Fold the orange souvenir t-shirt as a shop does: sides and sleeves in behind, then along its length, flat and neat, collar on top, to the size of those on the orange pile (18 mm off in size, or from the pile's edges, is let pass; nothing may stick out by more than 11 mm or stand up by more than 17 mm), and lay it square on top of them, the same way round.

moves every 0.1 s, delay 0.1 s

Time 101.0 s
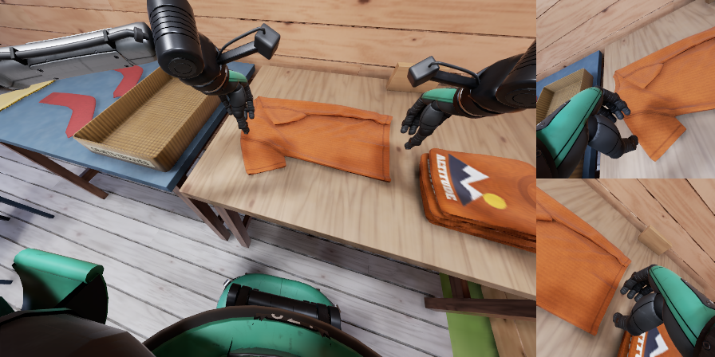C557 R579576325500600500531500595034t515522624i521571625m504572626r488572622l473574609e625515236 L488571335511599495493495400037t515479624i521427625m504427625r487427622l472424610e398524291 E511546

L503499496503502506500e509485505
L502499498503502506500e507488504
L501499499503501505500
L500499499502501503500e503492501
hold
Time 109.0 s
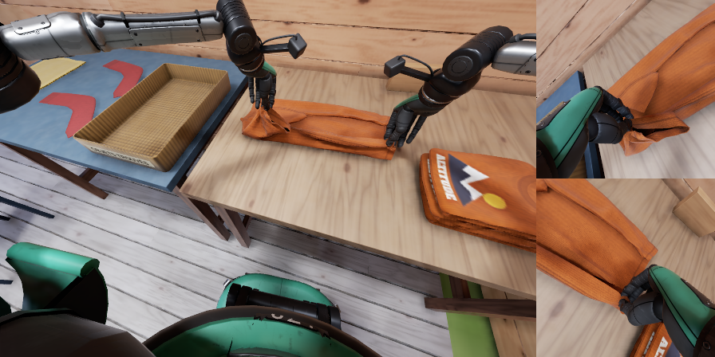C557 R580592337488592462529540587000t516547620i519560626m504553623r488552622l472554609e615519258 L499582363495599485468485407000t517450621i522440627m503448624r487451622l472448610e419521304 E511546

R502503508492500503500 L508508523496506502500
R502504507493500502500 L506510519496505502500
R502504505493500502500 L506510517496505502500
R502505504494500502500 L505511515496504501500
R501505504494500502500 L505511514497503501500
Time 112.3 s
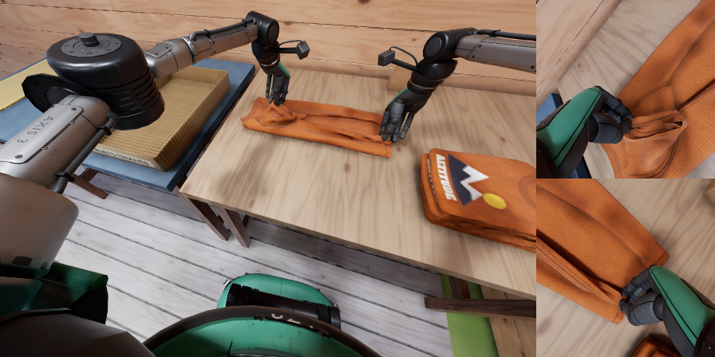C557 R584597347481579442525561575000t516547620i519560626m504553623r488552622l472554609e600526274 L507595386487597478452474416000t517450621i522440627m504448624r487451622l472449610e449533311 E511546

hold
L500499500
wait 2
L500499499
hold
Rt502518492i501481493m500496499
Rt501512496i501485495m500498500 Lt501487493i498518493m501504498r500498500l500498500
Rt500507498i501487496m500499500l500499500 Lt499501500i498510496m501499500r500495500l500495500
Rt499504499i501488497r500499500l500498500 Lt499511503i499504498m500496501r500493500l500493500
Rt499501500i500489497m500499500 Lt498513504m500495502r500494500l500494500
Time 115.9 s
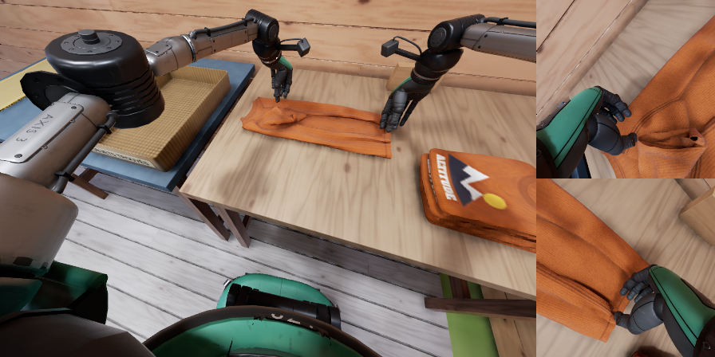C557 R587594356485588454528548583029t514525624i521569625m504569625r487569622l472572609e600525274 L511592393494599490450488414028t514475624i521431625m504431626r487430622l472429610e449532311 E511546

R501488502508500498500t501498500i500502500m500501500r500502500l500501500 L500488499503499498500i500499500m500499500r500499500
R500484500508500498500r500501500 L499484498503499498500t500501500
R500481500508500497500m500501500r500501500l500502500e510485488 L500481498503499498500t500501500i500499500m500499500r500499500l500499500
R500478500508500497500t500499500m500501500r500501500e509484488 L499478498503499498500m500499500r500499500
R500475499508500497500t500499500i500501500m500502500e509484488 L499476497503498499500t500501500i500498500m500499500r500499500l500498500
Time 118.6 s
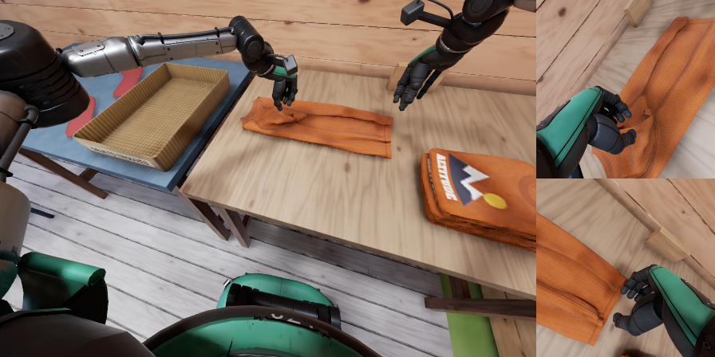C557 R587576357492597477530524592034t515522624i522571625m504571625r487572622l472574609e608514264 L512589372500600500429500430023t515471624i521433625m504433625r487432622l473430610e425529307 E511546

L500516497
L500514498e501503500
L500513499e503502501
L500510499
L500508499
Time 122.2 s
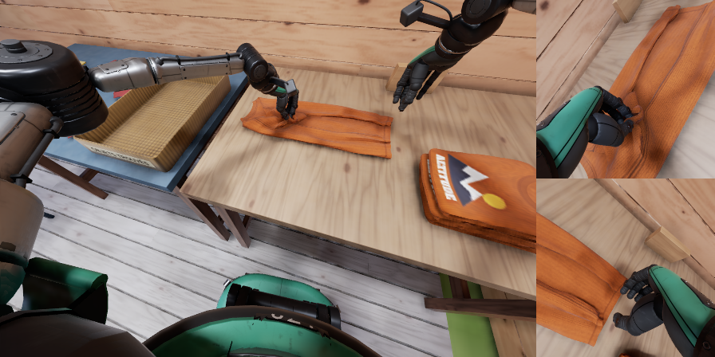C557 R587576357492597477530524592034t515522624i522571625m504571625r487572622l472574609e608514264 L514598373500600500428500431000t519453621i524442626m504447624r487450622l472447609e428533308 E511546

L501494503
L502492505498500502500
L502493506498500503500
L503494508497500503500
L503495509497500504500
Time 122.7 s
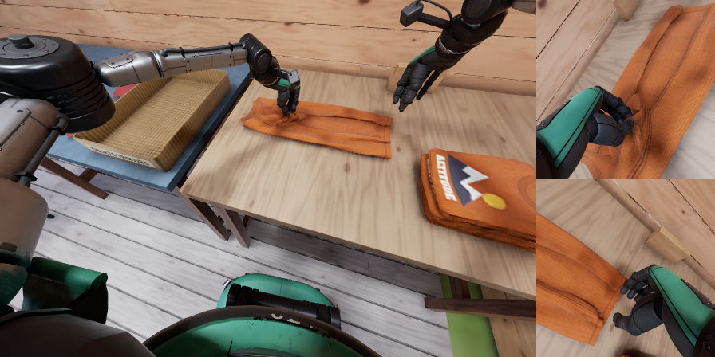C557 R587576357492597477530524592034t515522624i522571625m504571625r487572622l472574609e608514264 L514596375496600496428495431000t519453621i524441626m504447624r487450622l472448609e432532309 E511546

L504497510496499505500
L504499511495499506500
L504501512495500505500
L504501512495500505500
L503502511496500505500
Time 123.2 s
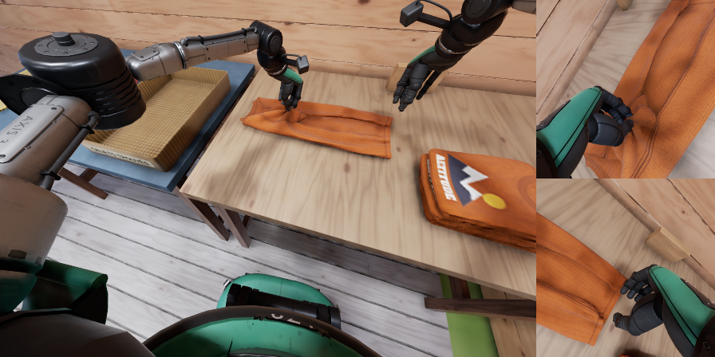C557 R587576357492597477530524592034t515522624i522571625m504571625r487572622l472574609e608514264 L516595380488599488429483432000t519453621i524441626m504447624r487450622l472448609e445533311 E511546

L503502509496500504500
L502502507497500503500
L502501505498500503500
hold
hold
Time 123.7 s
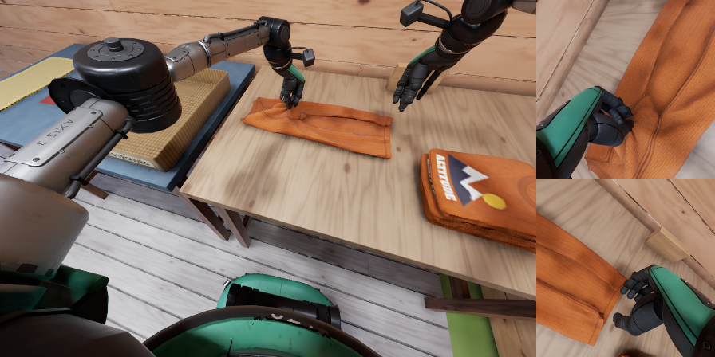C557 R587576357492597477530524592034t515522624i522571625m504571625r487572622l472574609e608514264 L517596384482597483430476433000t519452621i524441626m504447624r487450622l472448609e457535310 E511546

hold
hold
L499498499
L498496497499499501500
L496495495
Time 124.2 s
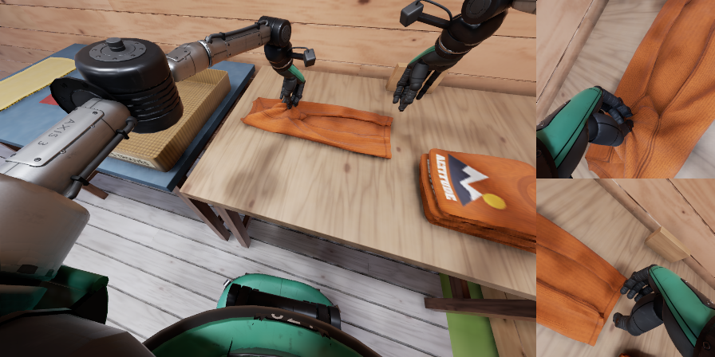C557 R587576357492597477530524592034t515522624i522571625m504571625r487572622l472574609e608514264 L516596383482597483430475433000t519452621i524441626m504447624r487450622l472448609e456534310 E511546

L496495493498499502500
L495495492497499502500
L496495492497498502500
L495497492497498503500
L495499492496498504500
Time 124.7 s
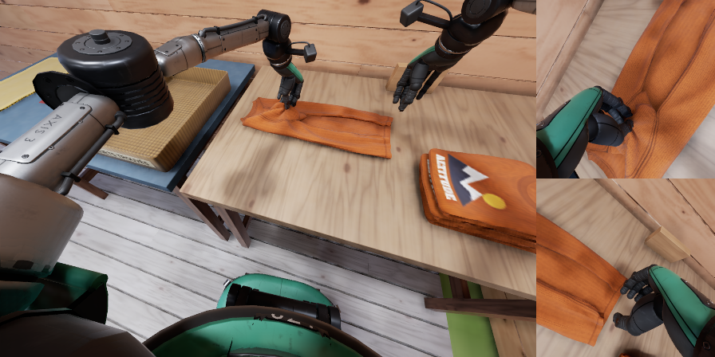C557 R587576357492597477530524592034t515522624i522571625m504571625r487572622l472574609e608514264 L514593379479595478433470432000t519452621i524441626m504447624r487450622l472448609e453532310 E511546

L495501493496498504500
L496502493495498504500
L496503494496498504500
L497503495496499504500
L497503496497499503500
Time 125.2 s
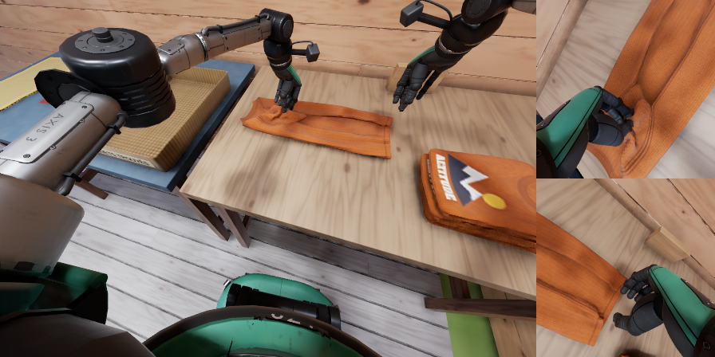C557 R587576357492597477530524592034t515522624i522571625m504571625r487572622l472574609e608514264 L512594376473592471438461432000t519452621i524441626m504447624r487450622l472448609e455532310 E511546

L499503496497499502500
hold
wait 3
L499500500
L500500502501500500500
L501501505502500499500
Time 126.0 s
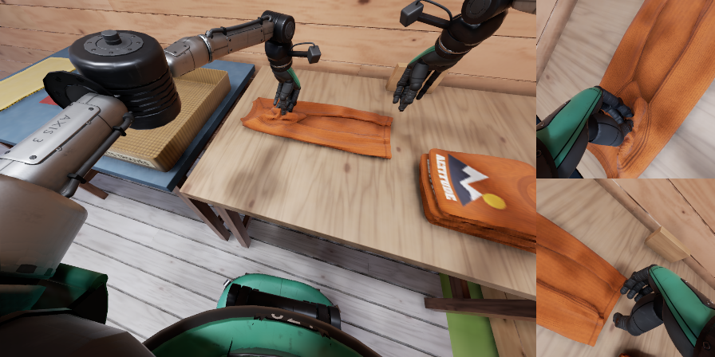C557 R587576357492597477530524592034t515522624i522571625m504571625r487572622l472574609e608514264 L511595375472591468439458433000t519452621i524441626m504447624r487450622l472448609e456533310 E511546

L502501507503500498500
L502501508503500497500
L501501507503500497500
L501501505503500497500
L500500503503500498500t500482491i496518493m500505498e493496501
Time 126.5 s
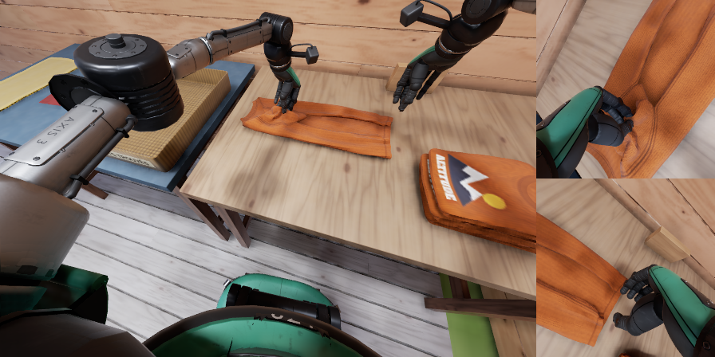C557 R587576357492597477530524592034t515522624i522571625m504571625r487572622l472574609e608514264 L512596379475593473438463431000t519452621i524441626m504447624r487450622l472448609e456534310 E511546

L500499502502500498500t498491496i497513495m500502499r500497500l500498500
Lt497506502i498504498m500496501r500493500l500494500
L501500500501500499500t497512503i499501499m500494501r500493500
Lt497516504i499499499m500492501r500492500l500494500
L500499500501500499500t498514503i499497500m500493501l500494500
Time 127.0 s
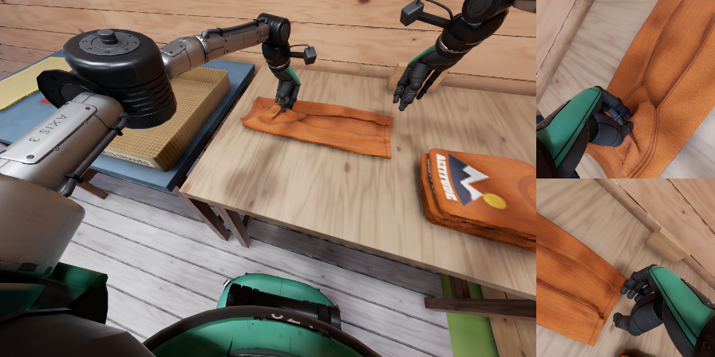C557 R587576357492597477530524592034t515522624i522571625m504571625r487572622l472574609e608514264 L512596380478594475437467430002t516460623i521443625m504443625r487443622l472442609e454532310 E511546

Lt499508501i500495500r500495500l500493500
L499499500501500499500t500502500l500495500
Lt501501500i500496501m500497500r500496500l500495500
L500499500m500498500
L501499500501500499500t500502500i500498500m500498500r500497500
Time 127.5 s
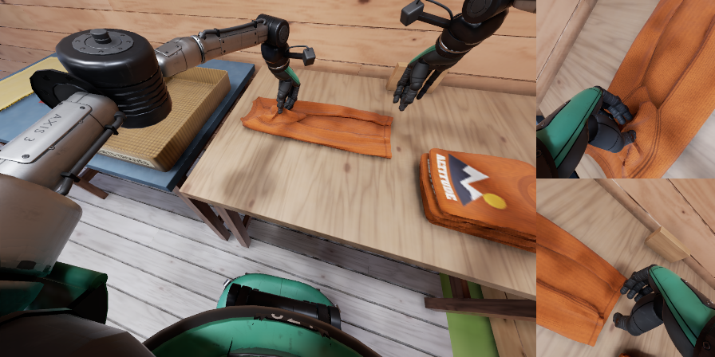C557 R587576357492597477530524592034t515522624i522571625m504571625r487572622l472574609e608514264 L512596380479595476436468430018t515470625i521436626m504436625r487437622l472434609e453532310 E511546

L501499501502500498500
L501499503503500497500m500499500l500499500
L502499505504500497500i500499500
L503499506504500497500t500501500r500499500
L505499507504500496500
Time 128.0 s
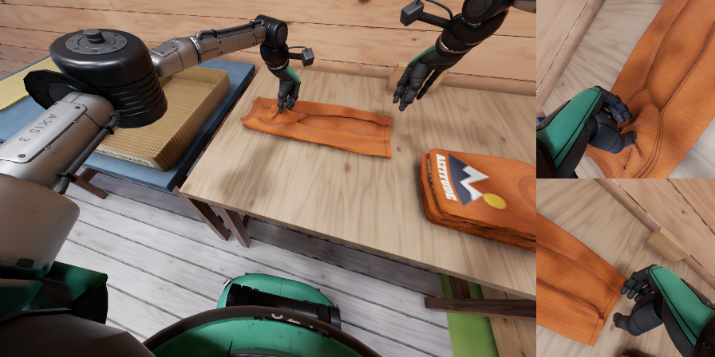C557 R587576357492597477530524592034t515522624i522571625m504571625r487572622l472574609e608514264 L513596381482597481435474428021t515471625i521435625m504435626r487434622l472432609e451532311 E511546

L505499508504500496500i500499500m500499500
L505500509504500496500
L505500508504500497500l500499500
L505499507504500497500
L504498506504500497500t500501500i500499500m500499500r500499500
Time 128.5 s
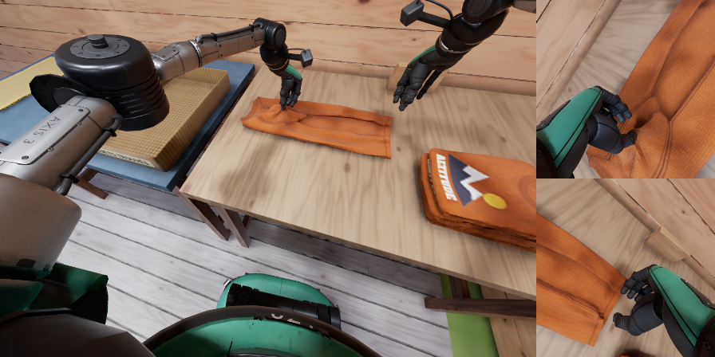C557 R587576357492597477530524592034t515522624i522571625m504571625r487572622l472574609e608514264 L516596386488598487434483427023t515472625i521434625m504434626r487434622l472432609e452534310 E511546

L502499505504500496500
L501498502504499496500
L500496500503497497500
L499491499503495498500
L497487498503495498500
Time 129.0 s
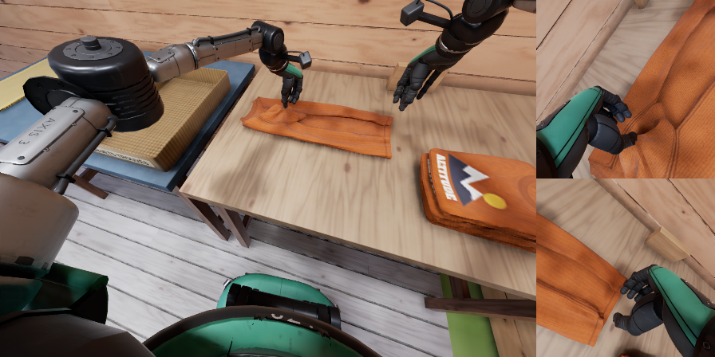C557 R587576357492597477530524592034t515522624i522571625m504571625r487572622l472574609e608514264 L517595387494600493435491425025t515473625i521433625m504433626r487433622l472431609e447533311 E511546

L496482497503495497500
L494479496503494497500
L494475496503494498500e482483497
L493474494503494498500e483481497
L495478494502496498500e486484497
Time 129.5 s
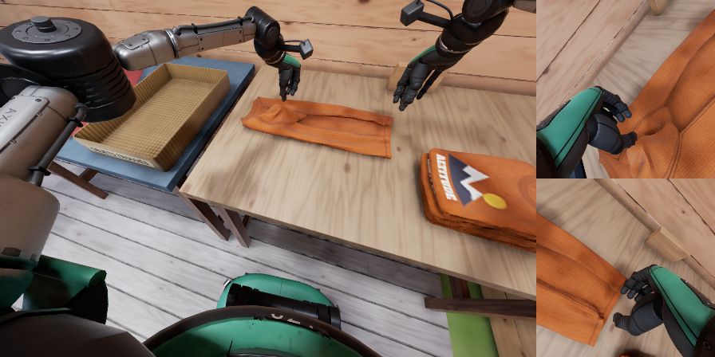C557 R587576357492597477530524592034t515522624i522571625m504571625r487572622l472574609e608514264 L515585386499600498443498418025t515473625i521433625m504433626r487433622l472431609e438526310 E511546

L497488496
L499497499
L500500501500500500500
hold
L500499499
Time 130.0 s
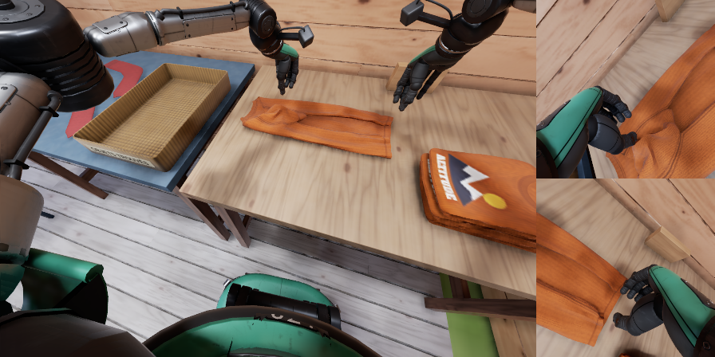C557 R587576357492597477530524592034t515522624i522571625m504571625r487572622l472574609e608514264 L514581385500600500445500417025t515473625i521433625m504433626r487433622l472431609e436524309 E511546

hold
Lt512495500i500490501m500496501
Lt538478493i502470499m499477504r500488502l499496500
Lt550459478i504444488m499445498r498462500l495484499
Lt540444462i505438474m500429484r496437487l491466492
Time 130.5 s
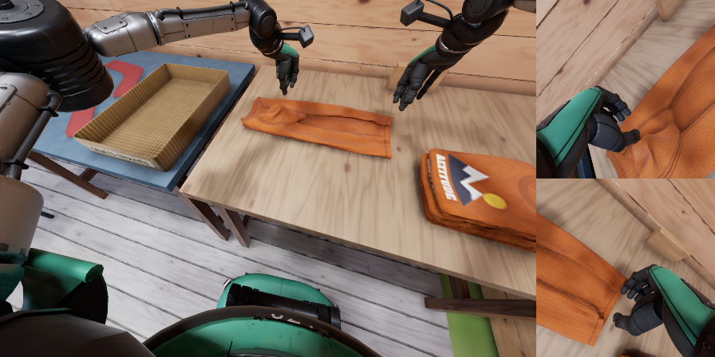C557 R587576357492597477530524592034t515522624i522571625m504571625r487572622l472574609e608514264 L514581385500600500445500417031t539463623i522414626m504420629r487426623l472429609e436524309 E511546

Lt507441455m501439474r496440477l489454480
Lt490459467i502481485m501467478r498463479l492464479
Lt488481485i501491491m501487488l497481485
Lt491494497m500495495r499493493l500494493
Lr499495495l500497496 B500500499
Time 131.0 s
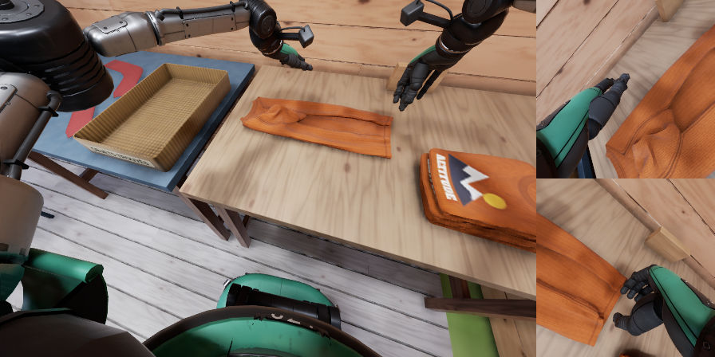C557 R587576357492597477530524592034t515522624i522571625m504571625r487572622l472574609e608514264 L514581385500600500445500417029t559398575i527359599m504348604r483360602l460380588e436524309 E511546

B500499490
B499497474
B499495460
B499495457
B499496468
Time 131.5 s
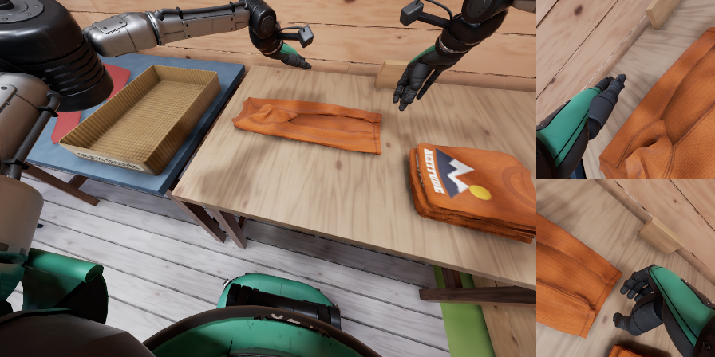C557 R587576357493597477530524592034t515522624i522571625m504571625r487572622l472574609e610514263 L514581385500600500445500417029t555396575i527357597m504346602r482355598l460377585e438524310 E511546

hold
hold
hold
hold
hold
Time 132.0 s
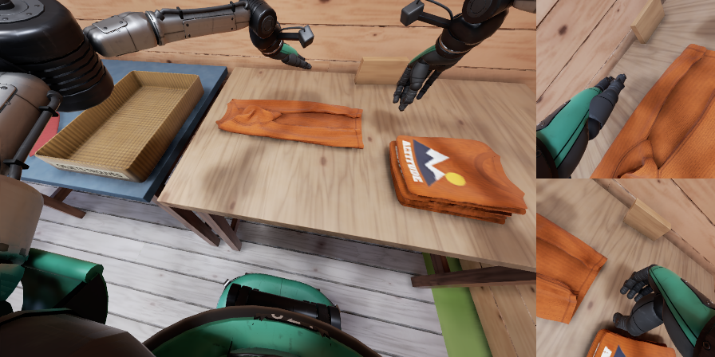C557 R587576357492597477530524592034t515522624i522571625m504571625r487572622l472574609e609514264 L514581385500600500445500417029t555396575i527357597m504346602r482355598l460377585e437524309 E511546

hold
hold
L499500500
hold
hold
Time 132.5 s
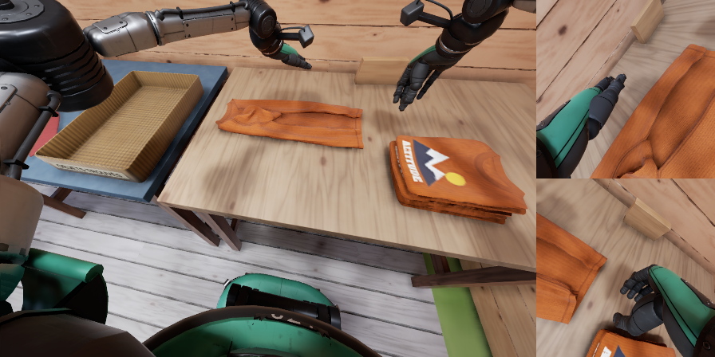C557 R587576357492597477530524592034t515522624i522571625m504571625r487572622l472574609e608514264 L514581385500600500445500417029t555396575i527357597m504346602r482355598l460377585e436524309 E511546

R499500499500498500500 L499501499
R497501499501495500500r500501500l500501500 L497502498501500499500
R495502498501493501500 L495503497502501499500
R495502498501491501500t500499500m500501500 L493503496502501498500
R495502498502490501500 L493504496502501499500
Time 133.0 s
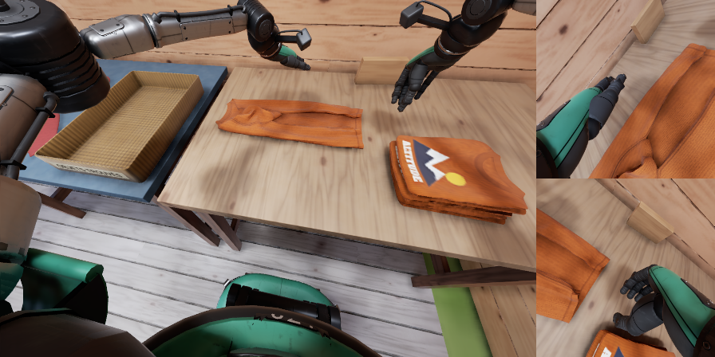C557 R586576357493597478524523594034t515522624i522571625m504571625r487572622l472574609e609515263 L513582385501600502444502417029t555396575i527357597m504346602r482355598l460377585e433524309 E511546

R494503498502489501500i499501500 L493505496502500498500
R493504497502488501500 L493505495503500498500
R493504498502487501500t500499500i500501500r500501500l500501500 L491506495503501498500
R492504497502486501500 L490506495503501498500
R491504497502485502500i500501500m500501500 L490507494503501498500
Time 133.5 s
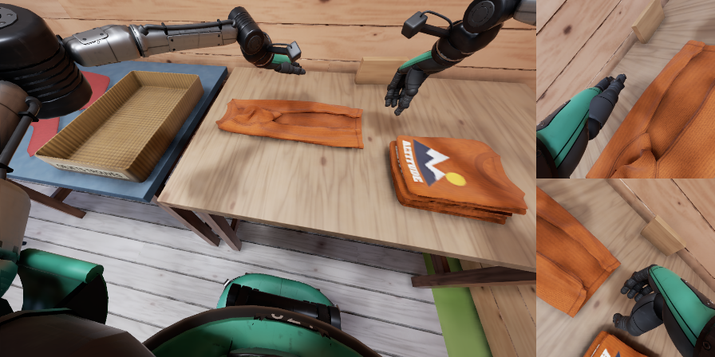C557 R583578356496598480503520598036t515521624i521572625m504572625r487573622l472575609e611518262 L509584383505600506444508418029t555396575i527357597m504346602r482355598l460377585e426526307 E511546

R491504497503484502500 L489507494503501497500
R492505497503483502500t500499500i500501500r500501500l500501500e504505496 L489507493503501497500
R490505496503482502500 L489508494504501497500
R490505496502482502500t500499500i500501500m500501500l500501500 L489508493504501497500
R490505496502482502500t500499500 L488508493504502497500
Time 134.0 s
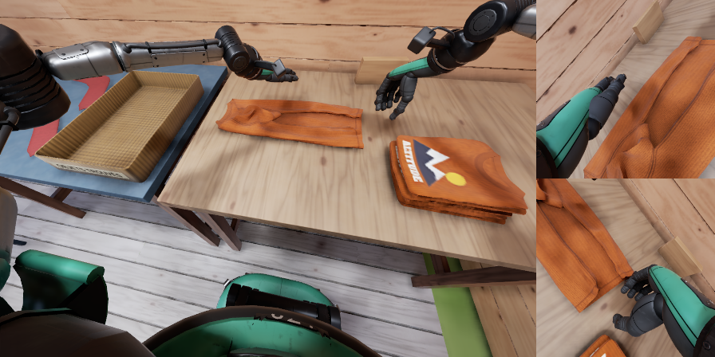C557 R578581355499599484474516595038t515520624i521574625m504573625r487574622l472576609e613521260 L504588380510599513443516419029t555396575i527357597m504346602r482355598l460377585e417528304 E511546

R490505497503481502500t500499500r500501500l500501500 L488508492504502497500
R489505496503481502500 L487509492504501497500
R490506496503481502500t500499500i500501500m500501500l500501500 L487509492504501497500e484504491
R490506496503481502500 L487509493504501497500
R490506496503481502500t500499500i500501500r500501500l500501500 L488508493504501497500
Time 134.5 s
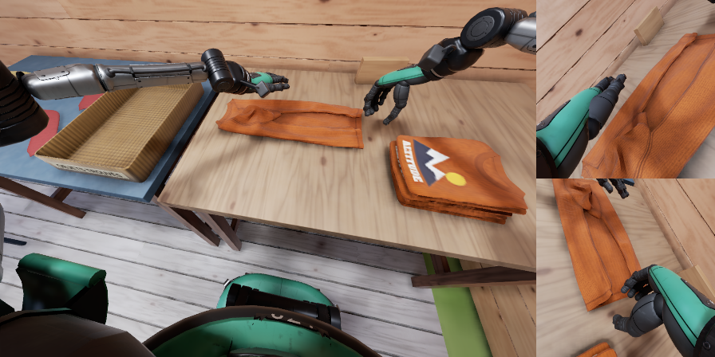C557 R573584353501599488444510582040t515519624i521575625m504575626r487575622l472577609e614526261 L498592376515597519442525422029t555396575i527357597m504346602r482355598l460377585e408531299 E511546

R489505496503481502500 L488509493504501497500
R490505496503481501500t500499500i500501500m500501500l500501500e497506505 L488508494504501497500
R490505497503482501500e496505505 L488509494503501497500
R491505497503483502500t500499500r500501500l500501500 L489508494503501498500
R491505497502484502500 L490507494504501498500
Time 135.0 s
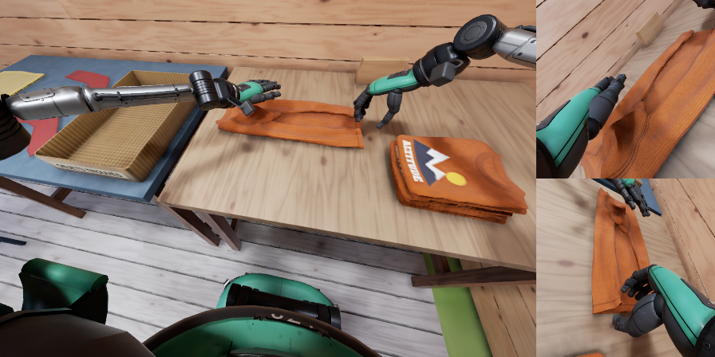C557 R568586352501600494421505561042t515518624i521576625m504576626r487576622l472578609e612530263 L492597374521595525442533425029t555396575i527357597m504346602r482355598l460377585e401535294 E511546

R492505496502484502500t500499500i500501500m500501500 L490508493504501498500
R492504497502485501500 L490507494503501497500
R493504497502486501500r500501500l500501500 L491506494502501498500
R493504498502487501500 L491506495502501498500
R494503497502488501500t501499500 L492505496503501498500
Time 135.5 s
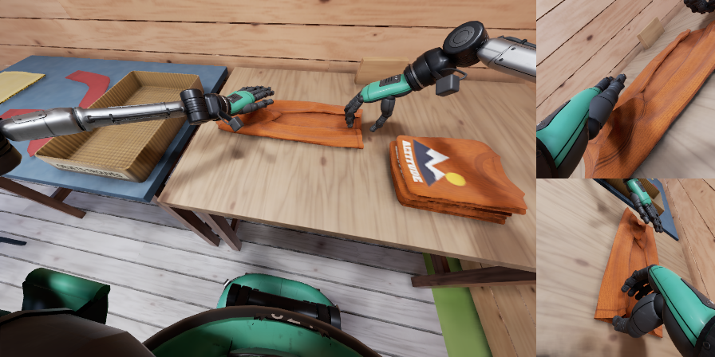C557 R564589350500600498407501538044t514518624i521577625m504577626r487577622l472579610e610534266 L487600371524592530443539428029t555396575i527357597m504346602r482355598l460377585e397540289 E511546

R494503498501490501500 L493505496
R495502498501491501500 L495504496502501499500
R496502498501492501500t500499500 L495504497502501499500
R497502499501494501500 L495503498
R498501499501496500500 L497502499501500499500
